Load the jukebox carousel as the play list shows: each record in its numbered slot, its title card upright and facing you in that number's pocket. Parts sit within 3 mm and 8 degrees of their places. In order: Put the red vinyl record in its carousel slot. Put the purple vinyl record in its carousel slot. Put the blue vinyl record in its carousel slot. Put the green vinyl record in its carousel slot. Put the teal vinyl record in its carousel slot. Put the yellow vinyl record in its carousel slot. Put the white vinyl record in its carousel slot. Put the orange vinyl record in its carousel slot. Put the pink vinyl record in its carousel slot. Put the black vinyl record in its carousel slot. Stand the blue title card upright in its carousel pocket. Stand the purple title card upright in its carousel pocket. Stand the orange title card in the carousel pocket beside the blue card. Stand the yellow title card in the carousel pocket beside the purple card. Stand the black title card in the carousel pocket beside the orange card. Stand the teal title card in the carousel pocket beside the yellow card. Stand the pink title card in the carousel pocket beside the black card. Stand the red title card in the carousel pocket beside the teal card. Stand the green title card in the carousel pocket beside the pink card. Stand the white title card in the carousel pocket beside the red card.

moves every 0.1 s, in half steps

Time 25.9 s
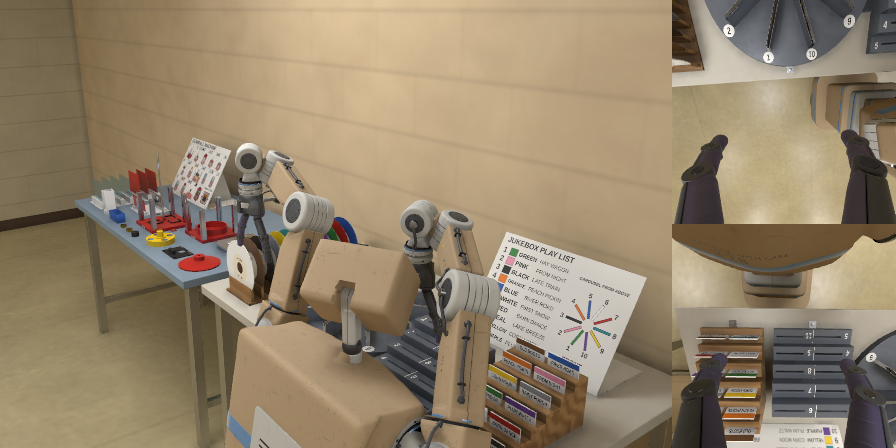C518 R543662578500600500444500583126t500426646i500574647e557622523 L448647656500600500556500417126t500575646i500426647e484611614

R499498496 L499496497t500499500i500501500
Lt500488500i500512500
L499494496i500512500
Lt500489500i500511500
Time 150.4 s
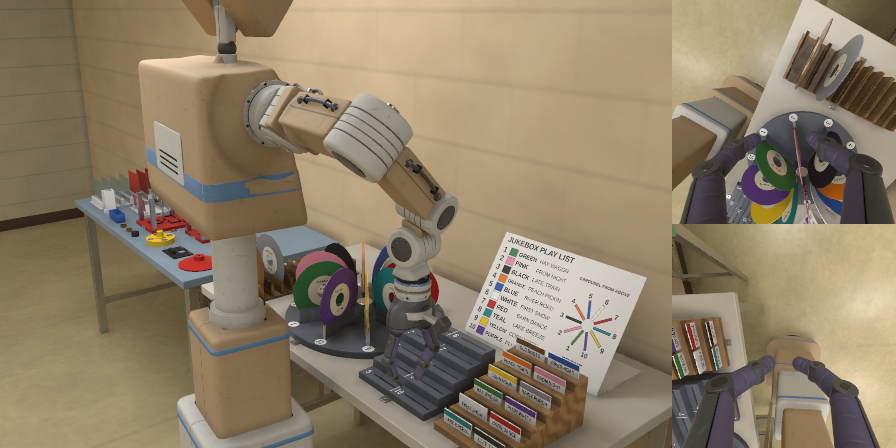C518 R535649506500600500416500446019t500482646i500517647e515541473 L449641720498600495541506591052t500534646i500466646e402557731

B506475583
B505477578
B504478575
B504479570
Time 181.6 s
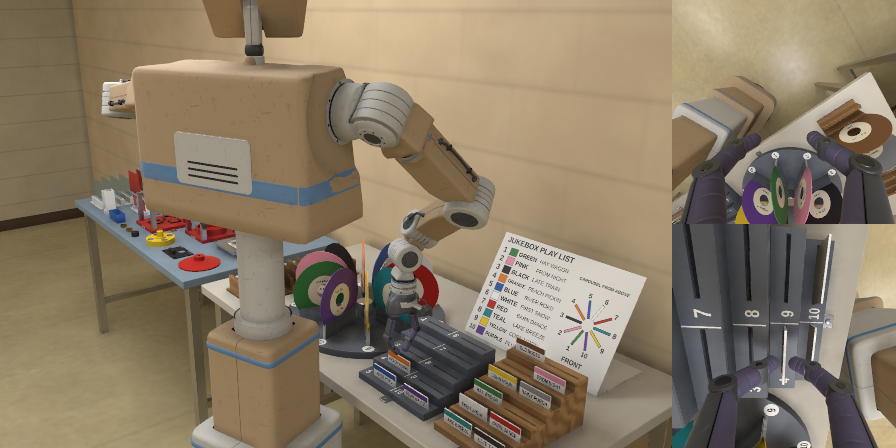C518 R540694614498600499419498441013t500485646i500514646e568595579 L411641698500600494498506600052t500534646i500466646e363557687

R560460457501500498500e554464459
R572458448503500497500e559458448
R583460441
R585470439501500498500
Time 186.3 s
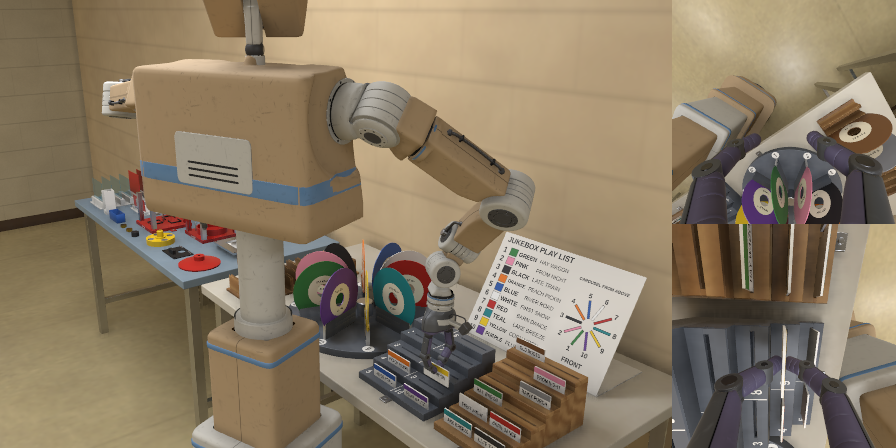C518 R556696591497600498419497441000t500492646i500506646e581588557 L411641698500600494498506600052t500534646i500466646e363557687

R479524508499500502500
hold
hold
hold
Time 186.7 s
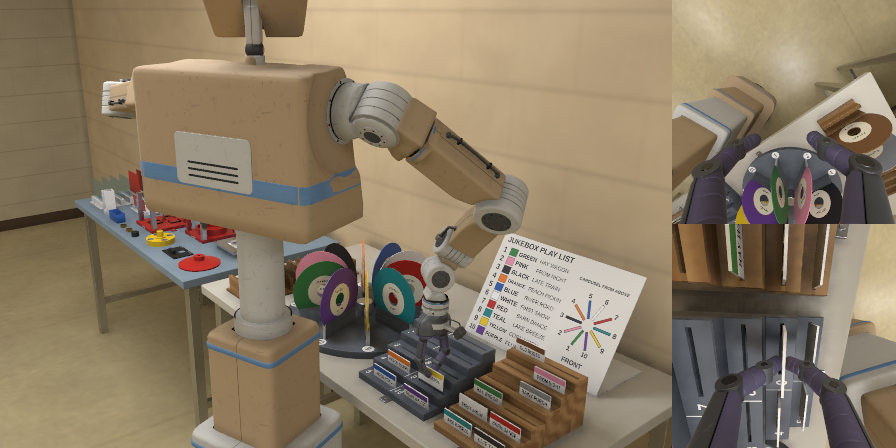C518 R554698592497600498419496441000t500492646i500506646e579590560 L411641698500600494498506600052t500534646i500466646e363556687

hold
hold
R503500497
hold
hold
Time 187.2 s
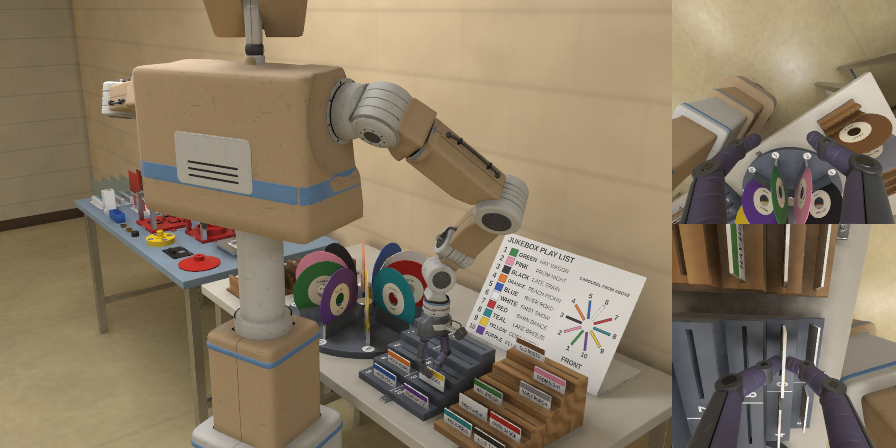C518 R554699592497600498419496441000t500492646i500506646e579590559 L411641698500600494498506600052t500534646i500466646e363556687

hold
R500502500
R499506502
R497510501501500498500
R500512500
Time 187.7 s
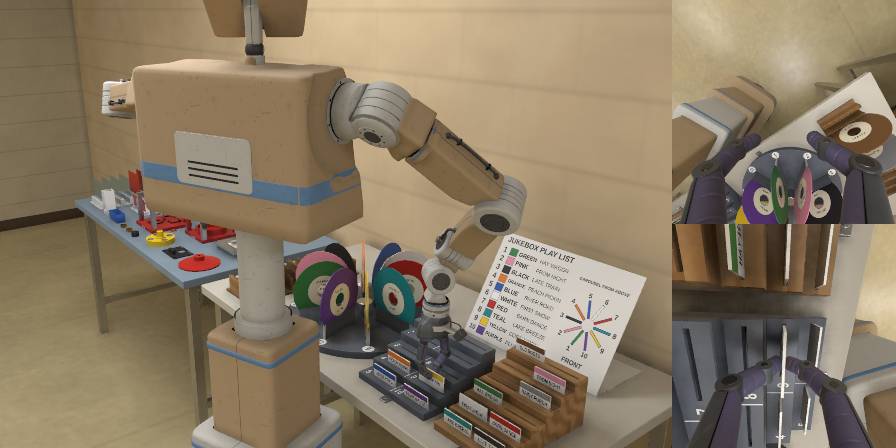C518 R554700593497600498419497441000t500492646i500506646e578591560 L411641698500600494498506600052t500534646i500466646e363556687

R501512498
R499512497
hold
hold
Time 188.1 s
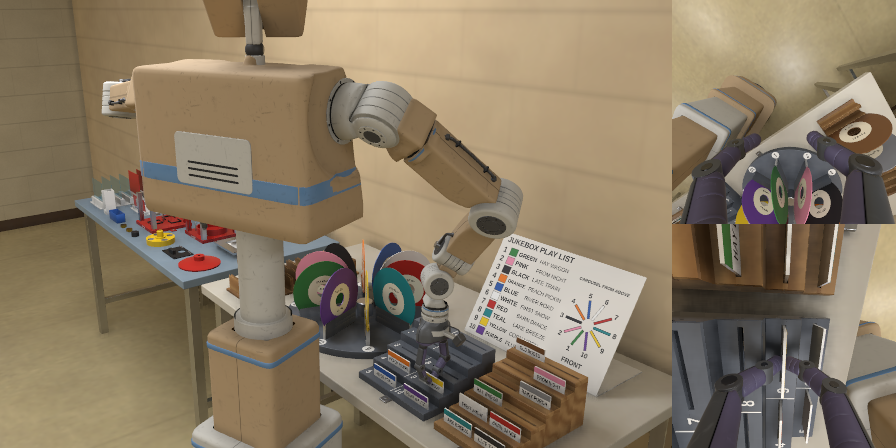C518 R554703593498600498419497441000t500492646i500506646e577593561 L411641698500600494498506600052t500534646i500466646e363556687

hold
R501500498t500506497i500491496
Rt500502499i500497499
R501498498t500499500i500501500
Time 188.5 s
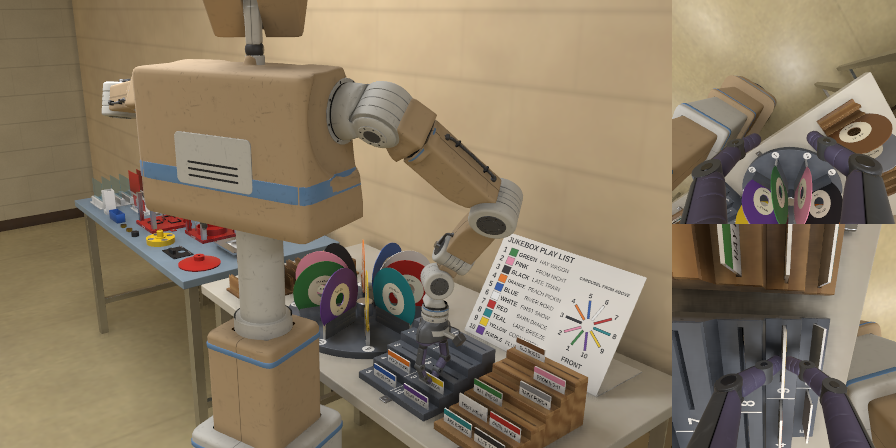C518 R554703593498600498419497441000t500491645i500507647e577593561 L411641698500600494498506600052t500534646i500466646e363556687

Rt500497500i500503500
Rt500496500i500503500
hold
Rt500499500i500503500
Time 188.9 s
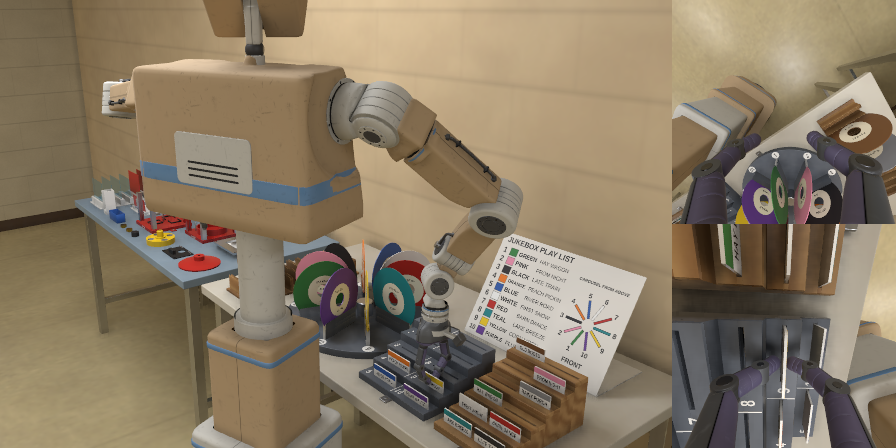C518 R554703593498600498419497441006t500488645i500510647e577592561 L411641698500600494498506600052t500534646i500466646e363557687

hold
hold
R501496498
R501494498
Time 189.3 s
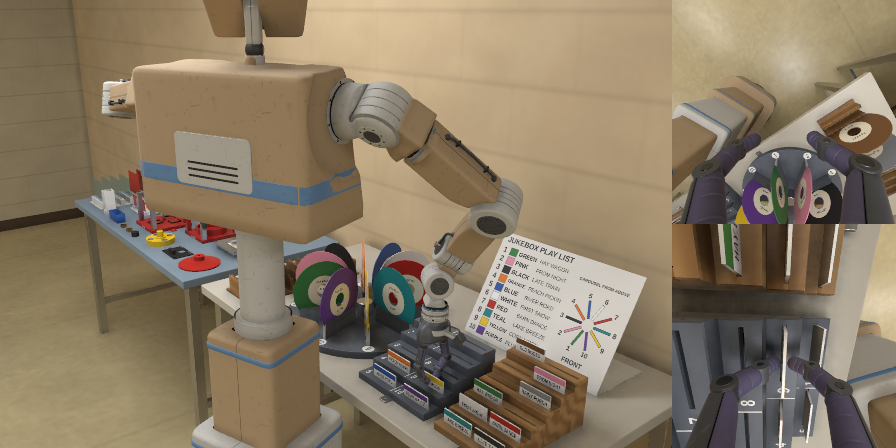C518 R554702593498600498419497441008t500488645i500512647e577592561 L411641698500600494498506600052t500534646i500466646e363556687

R499494497
R499494497
hold
R501496498
R501496498
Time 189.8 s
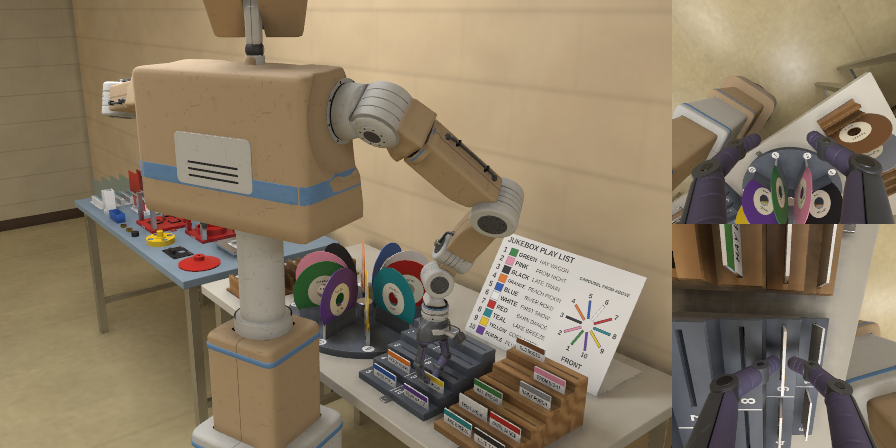C518 R554702593498600498419497441008t500488645i500512647e577592560 L411641698500600494498506600052t500534646i500466646e363556687

R501494498
R501490498
R501484498
R501474498
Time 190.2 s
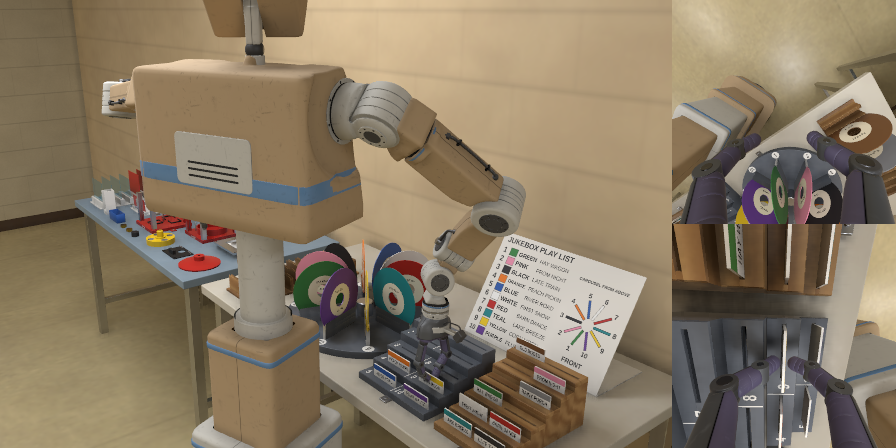C518 R554700593498600498419497441008t500488645i500512647e578591560 L411641698500600494498506600052t500534646i500466646e363556687

R499468497
R501478498
R499492497
hold
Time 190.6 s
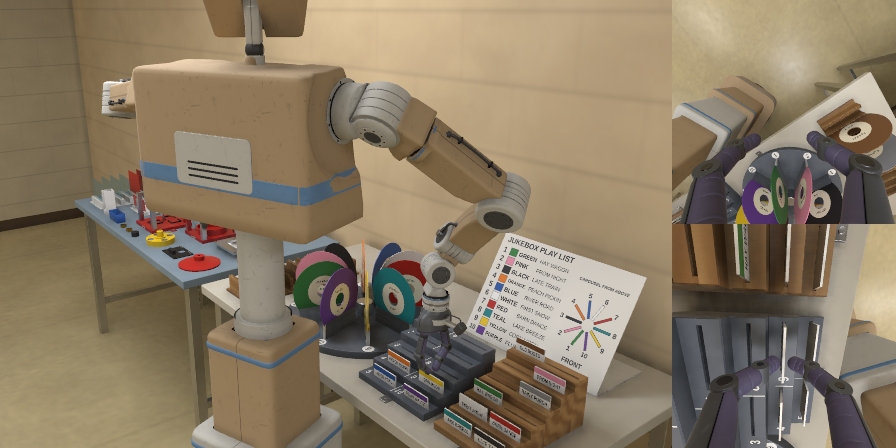C518 R554696593498600498419497441008t500488645i500512647e579589559 L411641698500600494498506600052t500534646i500466646e363556687

hold
Rt500499501
hold
R499498497
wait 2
R507490473t500496500i500505500
R517480447503500499500
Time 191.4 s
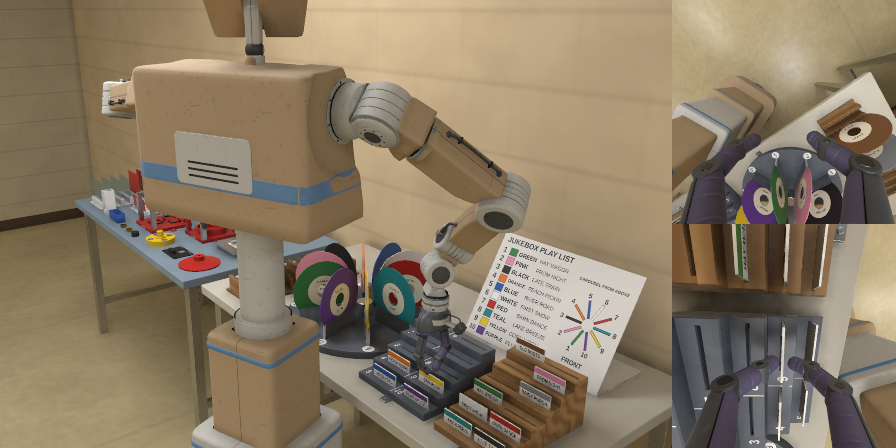C518 R554695591498600498419497441010t500486646i500513647e580589558 L411641698500600494498506600052t500534646i500466646e363556687

R528478421503500497500
R534484404503500497500
R537494399503500497500i500501500
R540504395503500497500
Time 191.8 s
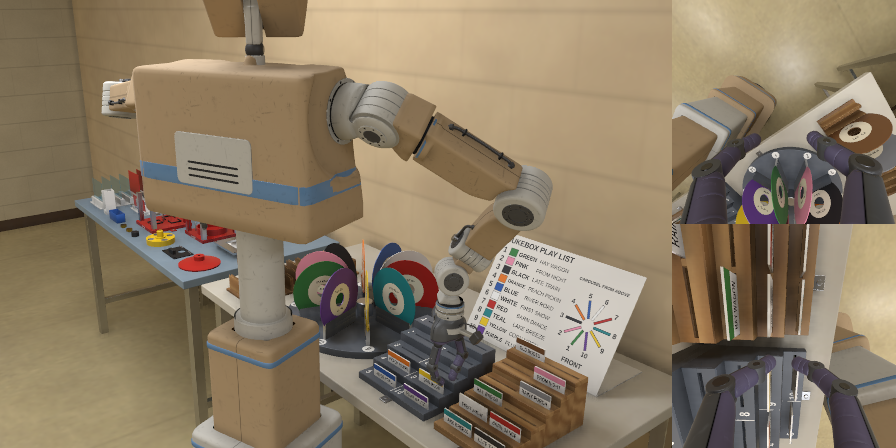C518 R561693573500600500419500441018t500483646i500517647e584582541 L411641698500600494498506600052t500534646i500466646e363556687

R541514400503500497500
R545520401503500497500
R546526404505500497500
R546528412506500496500
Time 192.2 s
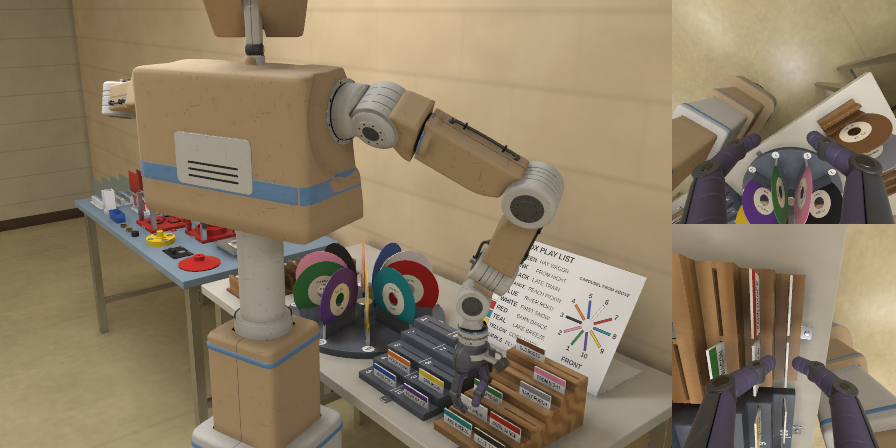C518 R570697553502600502419503441018t500483646i500517647e584577528 L411641698500600494498506600052t500534646i500466646e364557687

R541526427
R529518450
R515510473501500498500e499502502
hold
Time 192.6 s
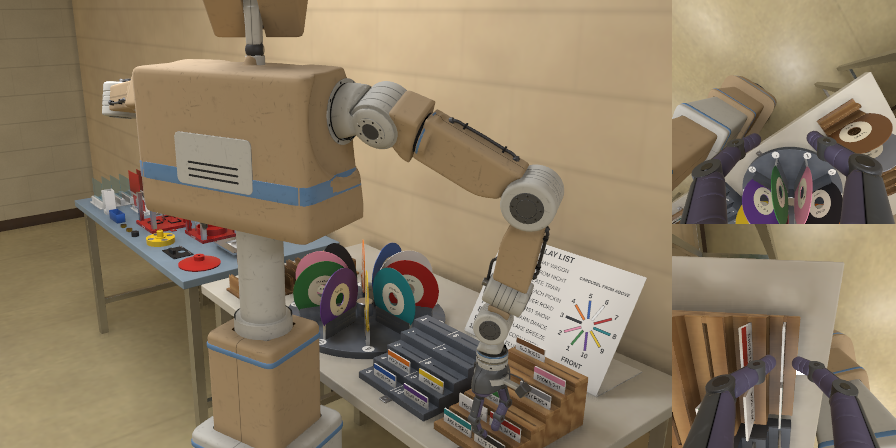C518 R577701542504600503419505441018t500483646i500517647e583577525 L411641698500600494498506600052t500534646i500466646e364557687

hold
hold
hold
hold
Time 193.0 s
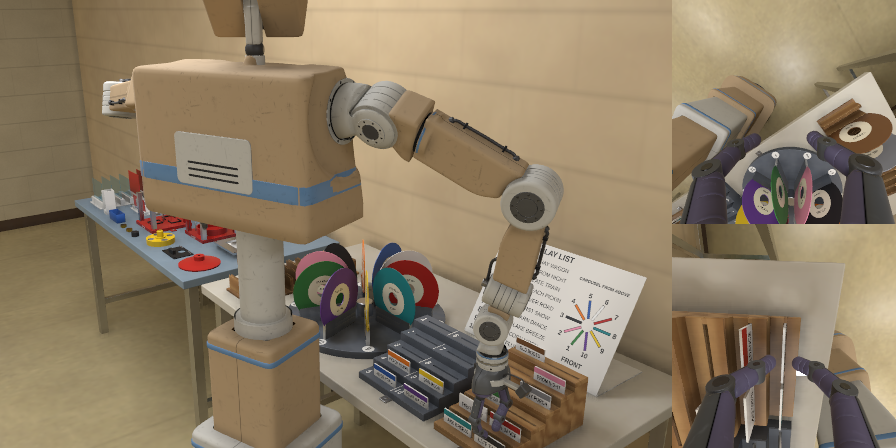C518 R577702542504600503419505441018t500483646i500517647e583577525 L411641698500600494498506600052t500534646i500466646e364557687

R498514499t500506500i500495500
R497528501
R497532501t500506500i500495500
R496522499t500506500i500495500
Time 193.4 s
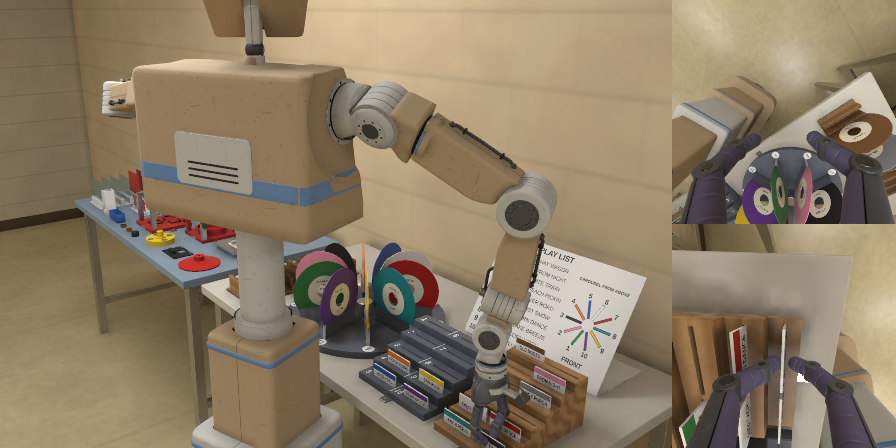C518 R576707542504600503419505441007t500489646i500512647e581581528 L411641698500600494498506600052t500534646i500466646e364557687

R499512497t500506500i500495500
Rt500505500i500495500
R499498497t500501499i500495500
Rt500504498i500496498
Rt500508496i500491495
